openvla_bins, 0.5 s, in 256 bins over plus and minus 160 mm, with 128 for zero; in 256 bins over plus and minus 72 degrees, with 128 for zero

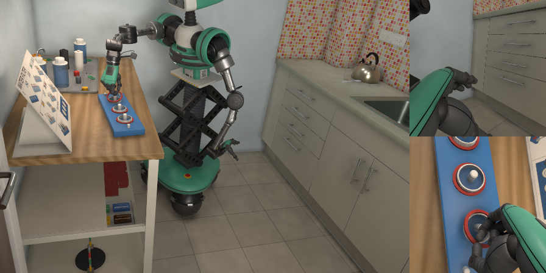R -419 -212 1630, 5 62 78, -29 76 -59, 0, tips 18 37 106, 19 54 108, 7 45 64, -10 42 57, -22 42 52. L 200 87 2082, 72 44 54, -9 83 -55, 96, tips 15 12 123, 21 -106 124, 4 -106 125, -13 -107 122, -28 -104 102. Base. Camera 1532, 12 -88 -47

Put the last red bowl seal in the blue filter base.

128 128 128 128 128 128 12 128 126 128 127 134 128 128 127 130 128 127 130 128 127 129 128 128 128 128 128 128 255 128 128 128 128 128 128 128 128 128 128 128 128 128 128 128 128 128 128
